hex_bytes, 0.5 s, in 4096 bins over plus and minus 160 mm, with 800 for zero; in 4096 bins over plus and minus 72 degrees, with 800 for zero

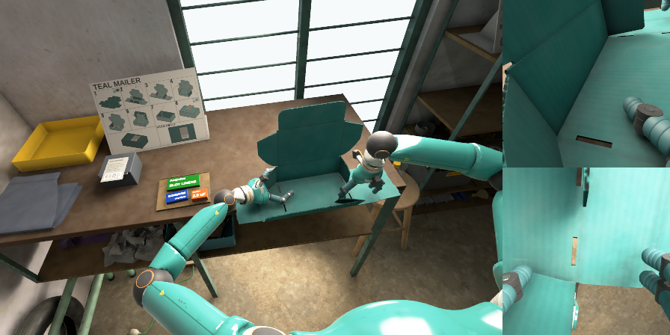R 300 707 536, -1 99 12, 96 -3 29, 100, tips 0 -59 146, 12 58 146, -12 58 147. L 63 718 600, 81 29 50, 44 25 -86, 68, tips 0 43 145, 12 -42 147, -12 -42 147. Base. Camera 1562, -5 72 69, 100 7 0

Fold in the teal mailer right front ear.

7C27D07DD7FD80280E3D980083E8018007BC8018007C880180080080080080080074D8007F27F8800800800800800800800800800
